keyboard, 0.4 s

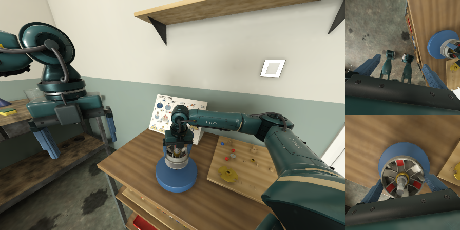R 21 384 416, -4 99 16, 99 1 14, 99. L -214 186 231, 0 100 0, 87 0 50, 110. Base. Head -30 25. Camera 517, 0 42 91, 100 0 0

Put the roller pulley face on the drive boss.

R> a2 f1 s1 z10
